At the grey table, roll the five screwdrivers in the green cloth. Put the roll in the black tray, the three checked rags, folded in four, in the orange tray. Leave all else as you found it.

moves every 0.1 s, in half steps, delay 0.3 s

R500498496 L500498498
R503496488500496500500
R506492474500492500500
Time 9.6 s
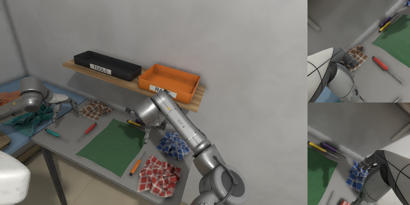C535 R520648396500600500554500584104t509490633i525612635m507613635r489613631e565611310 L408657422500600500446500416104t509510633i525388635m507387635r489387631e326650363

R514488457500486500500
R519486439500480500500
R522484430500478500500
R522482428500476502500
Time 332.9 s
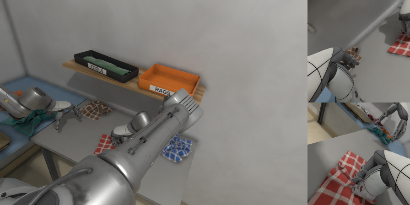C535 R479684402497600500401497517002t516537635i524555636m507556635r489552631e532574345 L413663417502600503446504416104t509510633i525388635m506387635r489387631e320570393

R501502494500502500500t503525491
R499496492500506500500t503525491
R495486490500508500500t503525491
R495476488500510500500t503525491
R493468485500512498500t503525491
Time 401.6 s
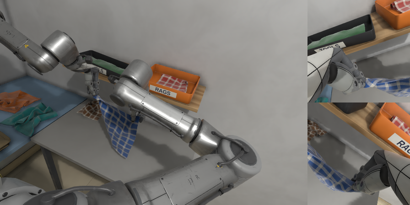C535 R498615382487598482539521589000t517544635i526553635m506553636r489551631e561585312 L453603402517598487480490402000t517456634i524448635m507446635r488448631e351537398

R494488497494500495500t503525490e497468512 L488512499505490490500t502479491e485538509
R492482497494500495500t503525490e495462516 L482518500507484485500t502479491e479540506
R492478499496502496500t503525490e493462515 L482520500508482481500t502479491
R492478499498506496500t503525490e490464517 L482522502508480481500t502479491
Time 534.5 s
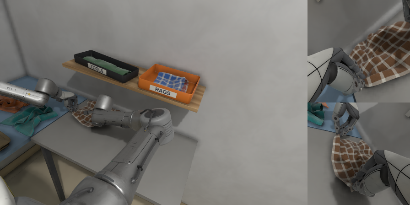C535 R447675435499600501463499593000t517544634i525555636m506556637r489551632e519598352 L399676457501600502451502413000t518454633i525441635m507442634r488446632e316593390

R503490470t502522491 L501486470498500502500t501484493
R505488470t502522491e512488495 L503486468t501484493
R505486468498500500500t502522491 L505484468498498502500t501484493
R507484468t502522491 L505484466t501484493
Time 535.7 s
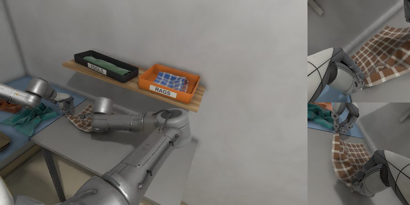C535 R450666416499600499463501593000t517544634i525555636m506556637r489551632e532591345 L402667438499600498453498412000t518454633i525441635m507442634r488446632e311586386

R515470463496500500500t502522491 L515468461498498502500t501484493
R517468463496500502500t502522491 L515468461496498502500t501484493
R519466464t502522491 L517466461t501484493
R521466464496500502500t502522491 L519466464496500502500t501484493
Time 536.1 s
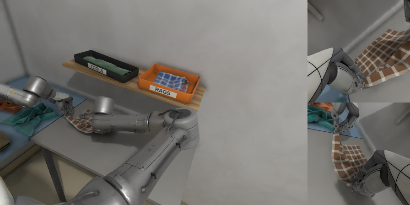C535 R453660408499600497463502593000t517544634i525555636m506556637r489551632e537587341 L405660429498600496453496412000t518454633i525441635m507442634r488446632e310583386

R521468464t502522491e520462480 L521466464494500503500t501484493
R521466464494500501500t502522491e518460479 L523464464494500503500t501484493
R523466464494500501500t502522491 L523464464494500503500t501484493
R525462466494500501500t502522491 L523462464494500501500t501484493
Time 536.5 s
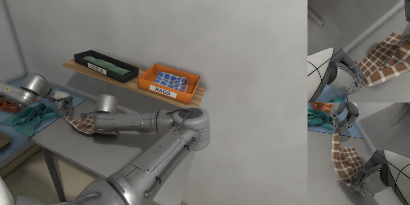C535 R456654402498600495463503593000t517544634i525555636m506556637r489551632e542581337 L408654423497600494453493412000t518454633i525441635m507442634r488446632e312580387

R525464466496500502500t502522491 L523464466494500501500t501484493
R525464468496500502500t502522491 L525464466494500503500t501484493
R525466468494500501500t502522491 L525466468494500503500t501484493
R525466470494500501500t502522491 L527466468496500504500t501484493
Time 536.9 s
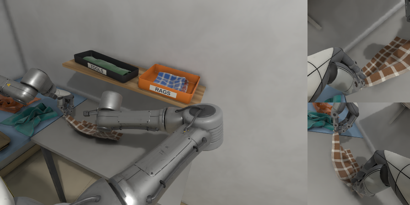C535 R461647395496600492463506593000t517544634i525555636m506556637r489551632e547574331 L412647416496599489454489412000t518454633i525441635m507442634r488446632e314576388

R525466470496500502500t502522491 L525466470496500504500t501484493e527476514
R525466472496500502500t502522491 L525466472494500503500t501484493
R525468472494500501500t502522491 L525466472494500501500t501484493
R522468474494500501500t502522491 L522468474494500501500t501484493
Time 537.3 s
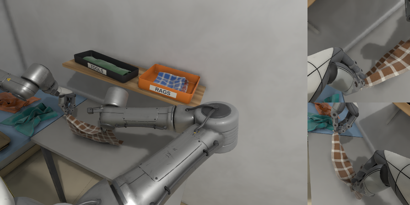C535 R467639389495599489463509593000t517544634i525555636m506556637r489551632e552567324 L418640409493599485454484413000t518454633i525441635m507442634r488446632e319572391

R520470476496500502500t502522491e511468471 L522470476494500503500t501484493
R520470478496500502500t502522491 L522470478494498503500t501484493
R522472480496500502500t502522491 L520470480496498502500t501484493
R520472482494500501500t502522491 L520472482496500502500t501484493
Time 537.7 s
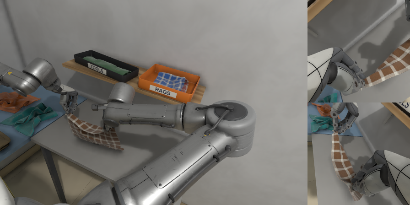C535 R471634384494599486463511592000t517544634i525555636m506556637r489551632e555561317 L422634405492598481454480413000t518454633i525441635m507442634r488446632e324568393

R518472481494500501500t502522491 L518474481494500503500t501484493
R518472483496500502500t502522491 L518472483494500503500t501484493
R518474481496500502500t502522491 L518474481494500501500t501484493
R518476483496500502500t502522491 L518474483496500502500t501484493
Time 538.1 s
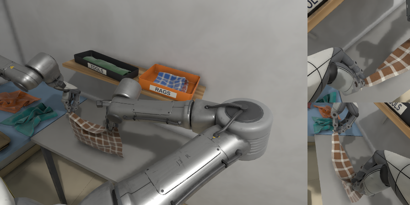C535 R475628380492598482463514592000t517544634i525555636m506556637r489551632e557556311 L426629401491597478456476414000t518454633i525441635m507442634r488446632e329564395

R515476485496500502500t502522491 L517474485496500502500t501484493
R513480487496500502500t502522491 L515478487496500502500t501484493
R511484491t502522491 L511484489496500502500t501484493
R506490495498500500500t502522491 Lt501484493
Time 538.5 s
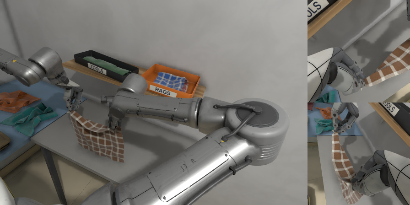C535 R478623377491597480463516592000t517544634i525555636m506556637r489551632e558553306 L429623398489596474456472415000t518454633i525441635m507442634r488446632e333561396

Rt502522491 Lt501484493
Rt502522491 Lt501484493
Rt502522491 Lt501484493
Rt502522491 Lt501484493
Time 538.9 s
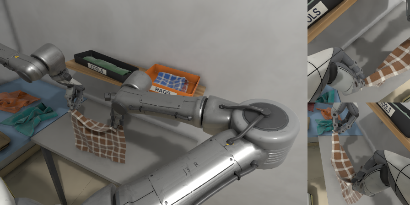C535 R480621376490597478463517591000t517544634i525555636m506556637r489551632e559552304 L431622397488595472456470415000t518454633i525441635m507442634r488446632e335560396

Rt502522491 Lt501484493
Rt502522491 Lt501484493
Rt502522491 Lt501484493
Rt502522491 Lt501484493
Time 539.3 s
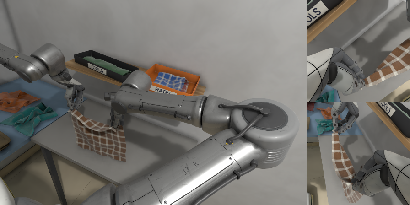C535 R480621376490597478463517591000t517544634i525555636m506556637r489551632e559552304 L431622397489595472456470415000t518454633i525441635m507442634r488446632e335560396

Rt502522491 Lt501484493
Rt502522491 Lt501484493
Rt502522491 Lt501484493
Rt502522491 Lt501484493
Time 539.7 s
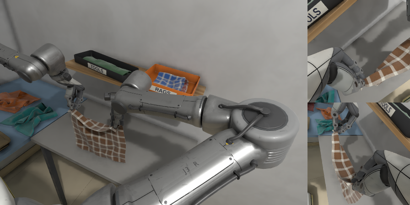C535 R480621376490597478463517591000t517544634i525555636m506556637r489551632e559552304 L431622397489595472456470415000t518454633i525441635m507442634r488446632e335560396

Rt502522491 Lt501484493
Rt502522491 Lt501484493
Rt502522491 Lt501484493
Rt502522491 Lt501484493
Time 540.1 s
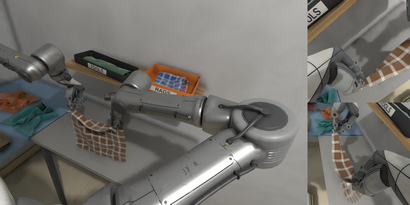C535 R480621376490597478463517591000t517544634i525555636m506556637r489551632e559552304 L431622397489595472456470415000t518454633i525441635m507442634r488446632e335560396

Rt502522491 Lt501484493
Rt502522491 Lt501484493
Rt502522491 Lt501484493
Rt502522491 L498498498t501484493
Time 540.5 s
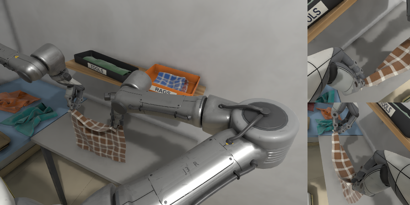C535 R480621376490597478463517591000t517544634i525555636m506556637r489551632e559552304 L431622397489595472456470415000t518454633i525441635m507442634r488446632e335560396

R500494496t502522491 L498494498t501484493
R500490496500502500500t502522491 L498490498t501484493
R500486496t502522491 L496486498t501484493
R502484496500504498500t502522491 L496484498t501484493
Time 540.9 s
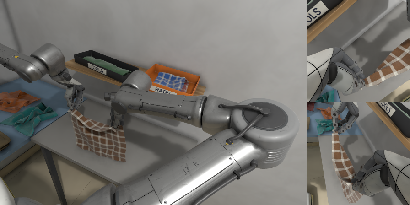C535 R480621376490597478463517591000t517544634i525555636m506556637r489551632e559551304 L430621397489595472456470415000t518454633i525441635m507442634r488446632e335560396

R503482494500504498500t502522491 L496484498t501484493
R503482494500504500500t502522491 L496484498t501484493
R502484496498504500500t502522491 L496482498t501484493
R502484496t502522491 L498482498t501484493
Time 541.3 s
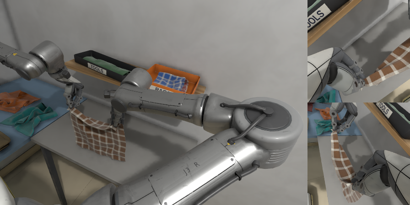C535 R480618376491597478465517592000t517544634i525555636m506556637r489551632e558550303 L430619397489595472456470415000t518454633i525441635m507442634r488446632e334558395

R502482496500504498500t502522491 L498482498t501484493e502486496
R502484496t502522491 L496484498t501484493
R503486494t502522491 L496488498t501484493
R502490496500502500500t502522491 L498492498t501484493
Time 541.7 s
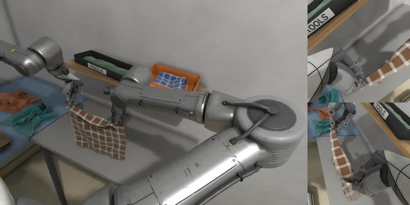C535 R481615375490597478468518593000t517544634i525555636m506556637r489551632e558548302 L429615397489595472456470415000t518454633i525441635m507442634r488446632e333556394

Rt502522491 Lt501484493
Rt502522491 L498496498t501484493
R498500498t502522491 L498498498t501484493
Rt502522491 Lt501484493
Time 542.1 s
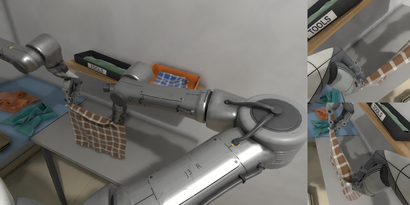C535 R481613375490597478469518593000t517544634i525555636m506556637r489551632e558547301 L429614397489595472456470415000t518454633i525441635m507442634r488446632e333555393

Rt502522491 Lt501484493
Rt502522491 Lt501484493
Rt502522491 Lt501484493
Rt502522491 Lt501484493
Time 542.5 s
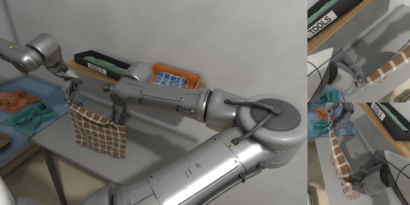C535 R481613375490597478469518593000t517544634i525555636m506556637r489551632e558547301 L429614397489595472456470415000t518454633i525441635m507442634r488446632e333555393

Rt502522491 Lt501484493
R500500498t502522491 L500500498t501484493
R500506498498500500500t502522491 L500506498t501484493
R500514498496500502500t502522491e497502508 L498514498t501484493
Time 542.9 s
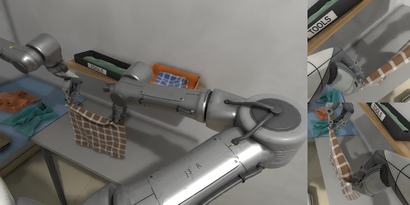C535 R481613375490597478469518593000t517544634i525555636m506556637r489551632e558547301 L429614397489595472456470415000t518454633i525441635m507442634r488446632e333555393

R500524498496500502500t502522491 L498524498502500500500t501484493
R500528500496500502500t502522491 L498528498t501484493
R500532500t502522491 L500530500504500498500t501484493
R502532502t502522491 L502530500t501484493
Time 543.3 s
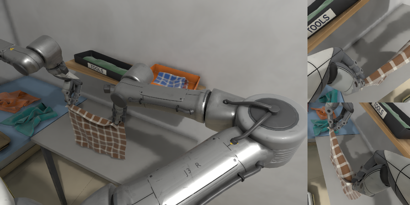C535 R481616375489596476469520593000t517544634i525555636m506556637r489551632e558548302 L429617397488596473456471415000t518454633i525441635m507442634r488446632e333556394

R502530502t502522491 L502530502504500498500t501484493
R502526504502500498500t502522491 L504528504504500498500t501484493
R503524508504500498500t502522491 L503524508506500497500t501484493
R505520512506500499500t502522491 L505520512506500497500t501484493
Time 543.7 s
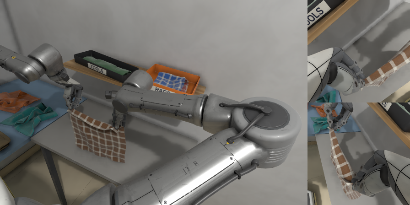C535 R482623376489596474469521593000t517544634i525555636m506556637r489551632e559551304 L429623398489596475456473414000t518454633i525441635m507442634r488446632e333560395

R509518515506500497500t502522491 L507518517506500497500t501484493
R509516517506500497500t502522491 L508516519506500499500t501484493
R508514519506500499500t502522491 L508514519506500499500t501484493
R508514519508502499500t502522491 L508514519506500497500t501484493
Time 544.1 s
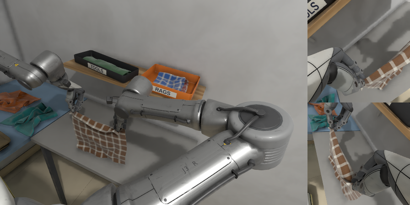C535 R483628379491597477469519593000t517544634i525555636m506556637r489551632e559555306 L431628401491597479455477413000t518454633i525441635m507442634r488446632e334564397

R508516519508502497500t502522491 L508516519506500497500t501484493
R508518521508500497500t502522491 L508518519508500497500t501484493
R508520521508500497500t502522491 L508518521508500497500t501484493
R510520521510500497500t502522491e499516510 L508520521508500495500t501484493
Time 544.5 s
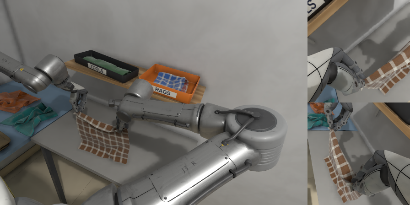C535 R485631383492598482470515594000t517544634i525555636m506556637r489551632e559558307 L433632405493598483455481413000t518454633i525441635m507442634r488446632e335568398

R510520521510500495500t502522491e499516512 L508520521510500495500t501484493e506518505
R508520521510500495500t502522491 L508522521510500495500t501484493
R508524521510500497500t502522491 L508524523510498497500t501484493
R510526523510500497500t502522491 L510526523510500495500t501484493
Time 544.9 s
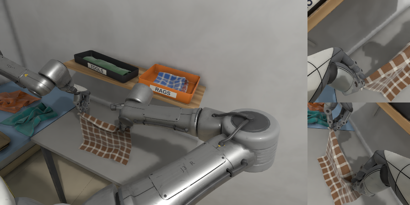C535 R487636388495599488470510595000t517544634i525555636m506556637r489551632e560561309 L435636410496599489455488412000t518454633i525441635m507442634r488446632e336572399

R512528523510500495500t502522491 L510528523512500495500t501484493
R510530523512500495500t502522491 L510530523512500495500t501484493
R510530525514500495500t502522491 L510530523512500495500t501484493
R510530525512500495500t502522491 L510530525512500495500t501484493
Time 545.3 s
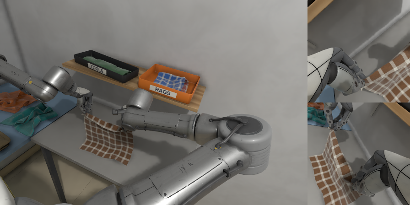C535 R489641394498600495470504595000t517544634i525555636m506556637r489551632e560567311 L437641416498600496454496411000t518454633i525441635m507442634r488446632e337577400

R510530525512500495500t502522491 L510532525512500495500t501484493
R510532525512500495500t502522491 L510532525510500495500t501484493
R510532525510500497500t502522491 L510530525510500495500t501484493
R512530525510500497500t502522491 L510530525510500495500t501484493
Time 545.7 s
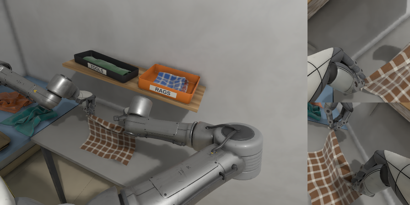C535 R492648400502600504470497595000t517544634i525555636m506556637r489551632e561575313 L439648422502600505455505411000t518454633i525441635m507442634r488446632e338584401

R512530525510500497500t502522491 L512530525510500495500t501484493e512530503
R512530525510500497500t502522491 L512530525510500495500t501484493
R512528523508500497500t502522491 L510526525508500497500t501484493
R510526521508502497500t502522491 L510526523508500497500t501484493
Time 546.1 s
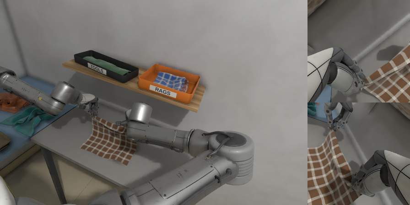C535 R494654406504599511469491595000t517544634i525555636m506556637r489551632e560584315 L442655427505599511455512412000t518454633i525441635m507442634r488446632e339591402

R508520521508500497500t502522491 L508520521508500497500t501484493
R508518519508500497500t502522491 L506518519506500497500t501484493
R508514519506500497500t502522491 L508514519506500497500t501484493
R509514517506500499500t502522491e493518509 L509514517506500497500t501484493
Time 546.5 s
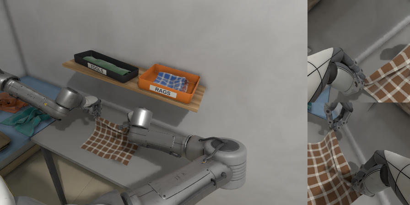C535 R496660411506599516469487594000t517544634i525555636m506556637r489551632e560591316 L444660433507598517455518413000t518454633i525441635m507442634r488446632e341596402

R505512514506500499500t502522491 L507512515t501484493
R503508508t502522491 L503508510504500498500t501484493
R502502504t502522491 Lt501484493
Rt502522491 Lt501484493
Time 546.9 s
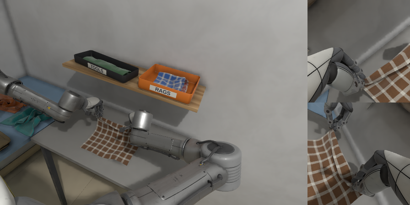C535 R498663415508598520469483594000t517544634i525555636m506556637r489551632e559594317 L446664437509598520455522413000t518454633i525441635m507442634r488446632e342600402

Rt502522491 Lt501484493
Rt502522491 Lt501484493
R500496496t502522491 Lt501484493
R499496492t502522491 L499496492498500500500t501484493e506492503
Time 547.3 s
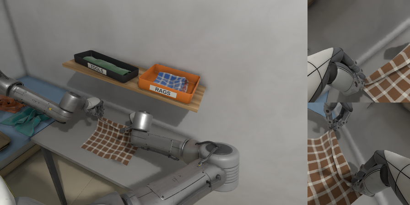C535 R498664416508598521469483594000t517544634i525555636m506556637r489551632e559595317 L446664438509597521455523414000t518454633i525441635m507442634r488446632e343601402

R495494488498500502500t502522491 L497492486496500502500t501484493
R494492481494500501500t502522491 L494490477496500504500t501484493
R492490477492500503500t502522491 L492490473494500503500t501484493
R492488477492500503500t502522491 L490490471492500503500t501484493
R492490477492500503500t502522491 L490490471492500503500t501484493
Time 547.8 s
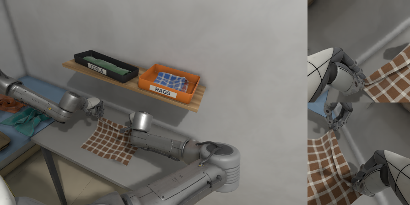C535 R498663415507598520469484594000t517544634i525555636m506556637r489551632e559594317 L446663436509598520455522413000t518454633i525441635m507442634r488446632e342599402

R492494475492500503500t502522491 L492492473492500503500t501484493
R492498475490500503500t502522491 L494496471492500505500t501484493
R492502475490500505500t502522491 L494500471490500505500t501484493
R492504475488500505500t502522491 L494504471488500505500t501484493
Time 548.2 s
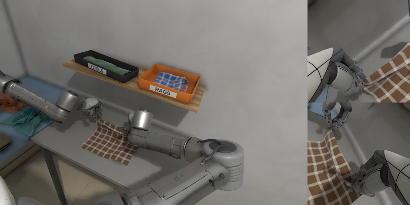C535 R496662410505599514470488595000t517544634i525555636m506556637r489551632e560590316 L444662430506599515455516412000t518454633i525441635m507442634r488446632e341597402

R492506473488500505500t502522491 L492506471488500505500t501484493e506490503
R492506475488500505500t502522491 L492506471488500505500t501484493e506490503
R492508475488500505500t502522491 L494508471488500505500t501484493e508494503
R494510475488500505500t502522491 L494510473488500505500t501484493e508494503
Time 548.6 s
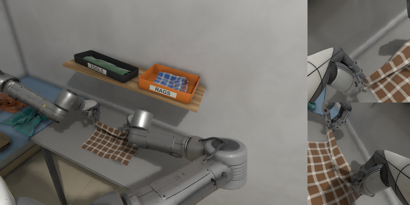C535 R494663404502600505470496595000t517544634i525555636m506556637r489551632e560587315 L442663424503600506455506411000t518454633i525441635m507442634r488446632e342595402

R494514477488500505500t502522491 L494514473488500505500t501484493
R494514477488500505500t502522491 L494516473488500505500t501484493
R494514477488500505500t502522491e495488508 L496516474488500505500t501484493
R494516477490500505500t502522491e495492506 L496516476490500505500t501484493
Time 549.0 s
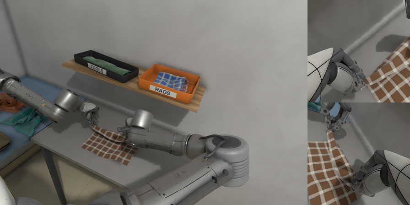C535 R493665400498600497470502595000t517544634i525555636m506556637r489551632e560585315 L441665419500600498454498411000t518454633i525441635m507442634r488446632e342594403

R494516479490500503500t502522491 L496516478490500505500t501484493
R494518481490500503500t502522491 L496516478490500505500t501484493
R495512486490500503500t502522491 L498512482490500505500t501484493
R495516486490500503500t502522491 L495516484490500505500t501484493
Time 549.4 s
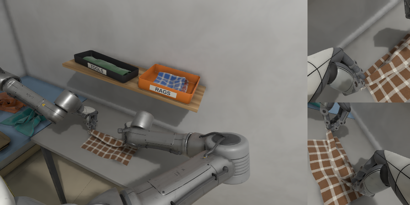C535 R492669395495599489470509595000t517544634i525555636m506556637r489551632e560584316 L440669414496599490455489411000t518454633i525441635m507442634r488446632e343595403

R495516486492500503500t502522491 L495516486492500503500t501484493
R495518488492500503500t502522491 L497516486492500503500t501484493
R495518488492500503500t502522491 L499518488492500503500t501484493
R497516492494500503500t502522491 L501516492494500503500t501484493e512500503
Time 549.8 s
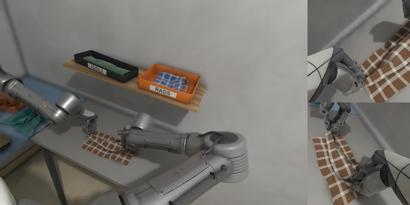C535 R491672392492598481469515594000t517544634i525555636m506556637r489551632e559584317 L439673410492598482455481413000t518454633i525441635m507442634r488446632e344596403

R498518496494500503500t502522491 L500518496494500501500t501484493
R500516500t502522491 L500516498496500502500t501484493
R500514500498500500500t502522491 L500514498t501484493
R500508500498500500500t502522491 L500508498498500500500t501484493
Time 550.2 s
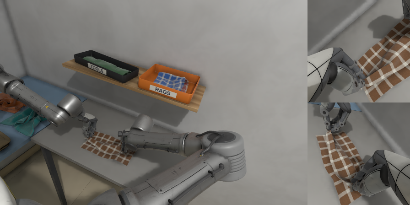C535 R490676390490597477469519593000t517544634i525555636m506556637r489551632e558585319 L439676408490597478456476414000t518454633i525441635m507442634r488446632e346596403

Rt502522491 Lt501484493
Rt502522491 L500500500500500500500t501484493
Rt502522491 Lt501484493
Rt502522491 Lt501484493
